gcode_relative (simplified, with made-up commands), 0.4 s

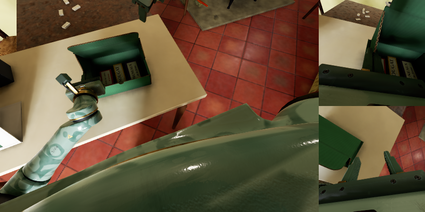R 547 -154 278, 46 -1 -89, 59 -74 32, 58. L 524 116 115, 95 -6 -29, -6 -100 1, 2. Base. Camera 128 -22 547, 36 -14 -92, -38 -93 0

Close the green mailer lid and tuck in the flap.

T1 G91 G1 X14.0 Y97.0 Z6.2 A-8.9 B11.7 C29.9 S69.3
T2 G91 G1 X0.0 Y0.0 Z0.0 A0.0 B0.0 C0.0 S0.0
